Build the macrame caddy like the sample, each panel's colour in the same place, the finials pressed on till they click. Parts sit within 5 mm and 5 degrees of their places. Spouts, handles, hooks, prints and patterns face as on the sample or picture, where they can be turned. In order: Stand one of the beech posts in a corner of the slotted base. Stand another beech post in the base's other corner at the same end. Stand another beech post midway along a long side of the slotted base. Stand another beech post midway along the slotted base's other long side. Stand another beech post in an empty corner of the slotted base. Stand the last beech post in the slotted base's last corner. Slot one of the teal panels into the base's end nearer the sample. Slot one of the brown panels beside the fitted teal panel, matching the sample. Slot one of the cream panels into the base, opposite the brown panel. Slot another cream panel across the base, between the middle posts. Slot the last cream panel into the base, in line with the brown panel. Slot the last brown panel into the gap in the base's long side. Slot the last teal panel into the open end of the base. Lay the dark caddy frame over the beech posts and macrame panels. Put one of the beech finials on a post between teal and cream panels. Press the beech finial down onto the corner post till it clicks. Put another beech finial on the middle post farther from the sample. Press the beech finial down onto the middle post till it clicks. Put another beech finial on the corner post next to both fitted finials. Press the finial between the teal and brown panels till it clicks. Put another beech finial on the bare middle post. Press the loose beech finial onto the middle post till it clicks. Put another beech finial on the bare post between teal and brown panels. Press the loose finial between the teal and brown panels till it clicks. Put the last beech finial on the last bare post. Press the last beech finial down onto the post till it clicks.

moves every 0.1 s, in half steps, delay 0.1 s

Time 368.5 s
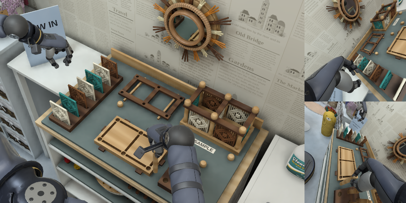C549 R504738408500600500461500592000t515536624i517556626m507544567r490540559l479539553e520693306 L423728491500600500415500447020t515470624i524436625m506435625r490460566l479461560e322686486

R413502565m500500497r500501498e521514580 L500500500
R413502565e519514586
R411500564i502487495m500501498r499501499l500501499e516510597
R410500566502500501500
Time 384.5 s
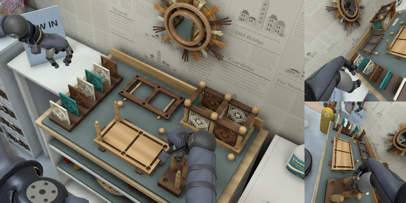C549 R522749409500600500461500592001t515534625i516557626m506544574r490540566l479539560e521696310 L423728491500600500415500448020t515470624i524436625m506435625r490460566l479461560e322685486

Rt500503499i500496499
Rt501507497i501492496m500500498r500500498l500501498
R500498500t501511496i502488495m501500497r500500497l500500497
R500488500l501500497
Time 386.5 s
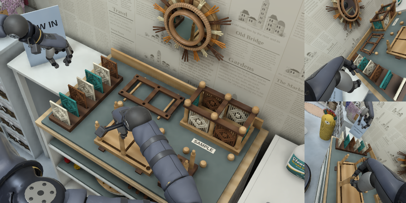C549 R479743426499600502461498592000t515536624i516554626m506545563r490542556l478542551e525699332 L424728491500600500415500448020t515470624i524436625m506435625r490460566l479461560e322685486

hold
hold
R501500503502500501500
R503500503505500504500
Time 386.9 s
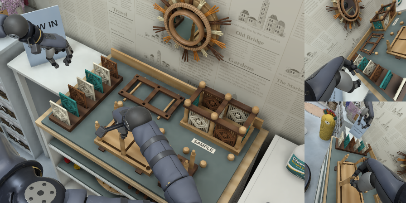C549 R479743426499600502461497592000t515536624i516554626m506545563r490542556l478542551e525699332 L423728491500600500415500448020t515470624i524436625m506435625r490460566l479461560e322685486

R504502501
R502504501
R500506500
R500506500
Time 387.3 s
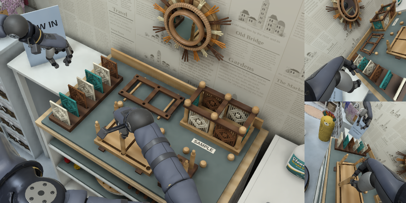C549 R480744427497600504461495592000t515536624i516554626m506545563r490542556l478542551e525699331 L423728491500600500415500448020t515470624i524436625m506435625r490460566l479461560e322685486

R500508500
R500508500
hold
R500502500
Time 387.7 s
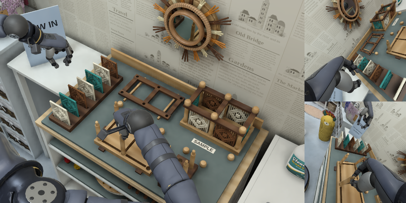C549 R480746427497600504461495592000t515536624i516554626m506545563r490542556l478542551e525700331 L423728491500600500415500448020t515470624i524436625m506435625r490460566l479461560e322685486

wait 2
R501510496
R501518496
R501522496
R501526496
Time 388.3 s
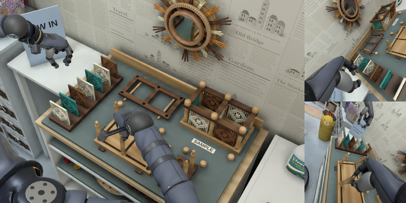C549 R480747427497600505461494592000t515536624i516554626m506545563r490542556l478542551e524701330 L423728491500600500415500448020t515470624i524436625m506435625r490460566l479461560e322685486

R501530496
R501532496
R503528497
hold
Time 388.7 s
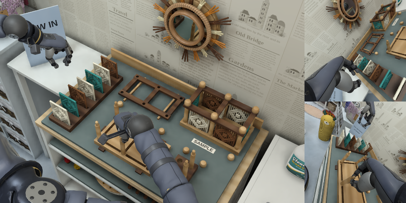C549 R480749427497600505461494592000t515536624i516554625m506545563r490542556l478542551e524702330 L423728491500600500415500448020t515470624i524436625m506435625r490460566l479461560e322685486

R501522496497500501500
hold
hold
R500512500t501506498i501494498e501498504
R497500501t500499500i500499500e502492507
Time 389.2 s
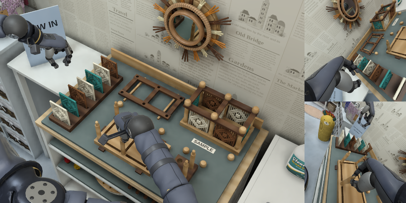C549 R480749427497600506461493592000t515536624i516554625m506545563r490542556l478542551e524702329 L423728491500600500415500448020t515470624i524436625m506435625r490460566l479461560e322685486

R497488501t500498500i500501500
R500476500t500498500i500503500
R507460498t500497500i499504500
R521452494t501494500i499509500m500500502r500499502l500499501
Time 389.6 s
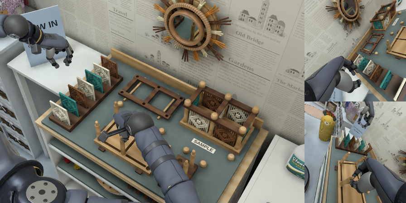C549 R480747427496600504461495592002t515533624i516555626m506545563r490542556l478542551e525700330 L424728491500600500415500448020t515470624i524436625m506435625r490460566l479461560e322685486

R553462485499500497500t500496500m500501504r501497503l501497503
R584476478t500498500m500499507r500498506l500499504
R603490472498500499500m500499504r500499504l501499503
R606494470496500499500m500498505r500500503l501499506
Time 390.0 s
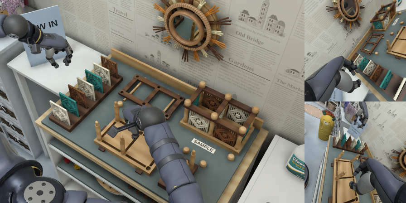C549 R490739424498600504461495592011t515529624i515564626m507545567r490540559l478540553e525696325 L423728491500600500415500448020t515470624i524436625m506435625r490460566l479461560e322685486

R606496470m500499504r500500502
R605496472497500497500r500500502
R605498472m500500502r500500502e497490482
R603498472497500497500m500501502r500500502
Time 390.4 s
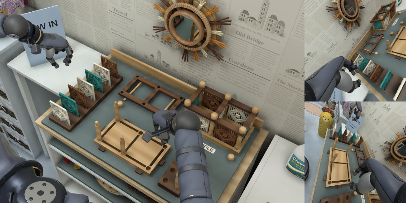C549 R513738418498600502461498592010t515529624i515565626m507543572r490540563l479539559e523695318 L423728491500600500415500448020t515470624i524436625m506435625r490460566l479461560e322685486

R596504474r500500502
R582512478
R553520485499500497500
R525522493
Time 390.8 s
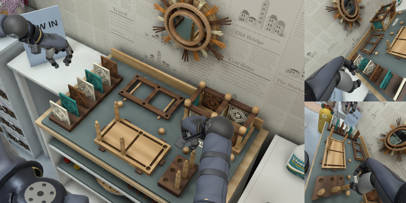C549 R534739413499600501461499592010t515529624i515564626m507544574r490540565l479539559e523695317 L423728491500600500415500448020t515470624i524436625m506435625r490460566l479461560e322686486

R507516498r500500501
hold
hold
hold
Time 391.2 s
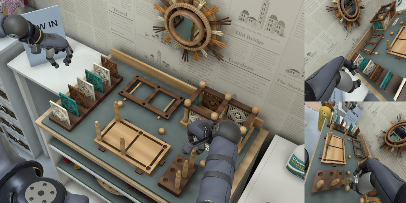C549 R537742412500600500461500592010t515529624i515564626m507544574r490540566l479539559e523696317 L423728491500600500415500448020t515470624i524436625m506435625r490460566l479461560e322686486

hold
R500508500
R500516500499502502500
R498524499
R498528499500500500500t500504500i500495500
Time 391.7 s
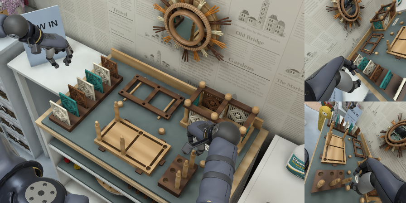C549 R537744412500600500461500592010t515529624i515564626m507544574r490540566l479539559e523696317 L423728491500600500415500448020t515470624i524436625m506435625r490460566l479461560e322686486

R500522500i500494500
R500514500t500504500i500494500
R500506500t500504500i501494500
Rt500504500i501494500
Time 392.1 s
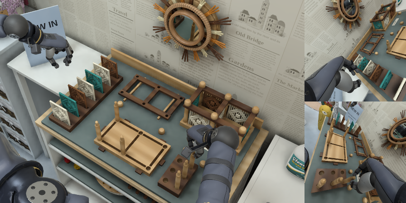C549 R537748412500600500461500592004t515533624i516559626m507544574r490540566l479539559e523698317 L424728491500600500415500448020t515470624i524436625m506435625r490460566l479461560e322686486

Rt500504500i501494499
Rt500502499i500496498
Rt501506498i501493497m500499498r500501498l500501499
Rt501511496i502489496m500500497r500500497l500500497
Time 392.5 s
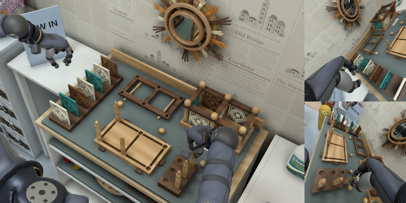C549 R537749412500600500461500592001t515534625i516556626m507544574r490540566l479539559e523698317 L423728491500600500415500448020t515470624i524436625m506435625r490460566l479461560e322686486

R500488500l501500497
R500474500t502511496i502489496m500500497r500500497l501500497
R495458503t501509498i501491497m500500497r500500497l501501497
R486452510m500500497r500500497e503480503
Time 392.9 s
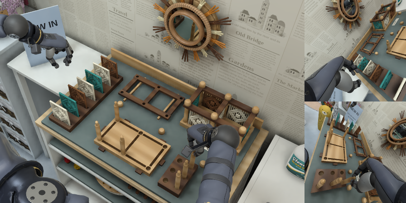C549 R537746412500600500461500592000t515535624i516555626m507544571r490540563l479539556e523697317 L424728491500600500415500448020t515470624i524436625m506435625r490460566l479461560e322686486

R463462532m500500497r500500497l500500498e507484519
R439478554t502509497m500500497r500500497l500500498e508494534
R425492566e509500545
R421498570502500501500m500500497r500501498l500501498
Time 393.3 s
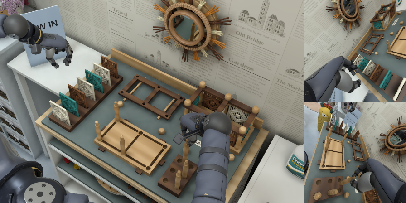C549 R529739418500600500461500592000t514535624i516555626m507544567r490540559l479540553e524694321 L423728491500600500415500448020t515470624i524436625m506435625r490460566l479461560e322686486

R418502568
R420500569
R420500569502500501500m500501498r499501499l500501499
R421502570e500502565
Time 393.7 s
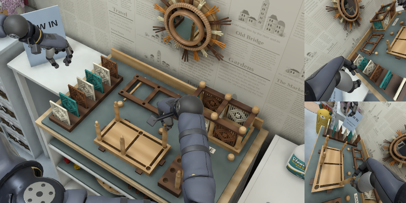C549 R512739433500600500461500592000t515535624i516555626m507544565r491541557l479541552e525695333 L423728491500600500415500448020t515470624i524436625m506435625r490460566l479461560e322686486

R428510563502500501500e498498566
R437516554r500502499
R460522534502500501500
R483522515
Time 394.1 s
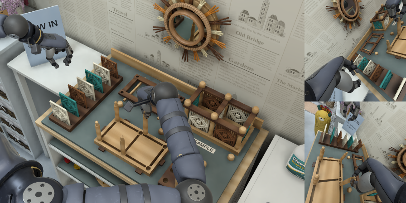C549 R496740446500600501461499592000t515535624i516555626m507545563r490542556l478541551e525696347 L423728491500600500415500448020t515470624i524436625m506435625r490460566l479461560e322686486

R496516501
hold
hold
hold
